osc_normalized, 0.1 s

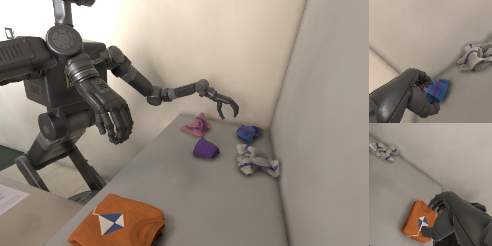R 478 -229 1063, -1 0 -100, 100 8 -1, 50, tips 15 14 124, 21 79 125, 4 79 125, -12 79 122, -28 81 110. L 610 479 924, 40 6 -91, -91 -12 -41, 50, tips 15 -15 124, 21 -80 126, 4 -80 125, -13 -81 121, -28 -83 109. Base. Camera 827 -562 1304, -38 83 -40, 89 45 9

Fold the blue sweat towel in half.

[0.000, 0.000, 0.000, 0.000, 0.000, 0.000, -0.03, 0.000, 0.000, 0.000, 0.000, 0.000, 0.000, 0.000, 0.000, 0.000, 0.000, 0.000, 0.000, 0.000, 0.000, 0.000, 0.009, 0.008, -0.018, 0.000, -0.009, 0.035, -0.04, 0.000, 0.000, 0.000, 0.000, 0.000, 0.000, 0.000, 0.000, 0.000, 0.000, 0.000, 0.000, 0.000, 0.000, 0.000, 0.000, 0.000, 0.000]
